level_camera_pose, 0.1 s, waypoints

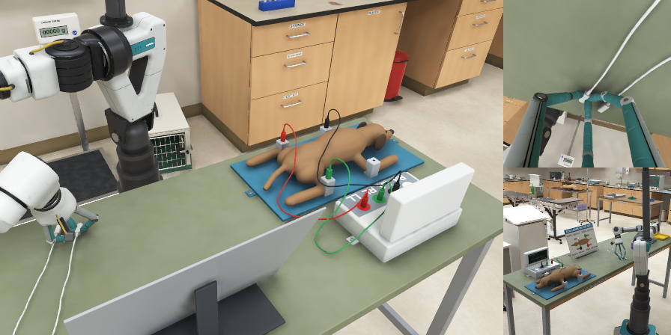R -390 717 720, -6 88 47, -99 0 -12, 6, tips 0 -14 198, 2 6 197, -6 6 197. Base. Camera 728, 2 59 81, 100 -3 0
R402679430494588547401500488006t500500500i500500500m500500500 B500500500

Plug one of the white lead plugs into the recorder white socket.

R412667433494588547401500488024t500522492i482479488m518481489
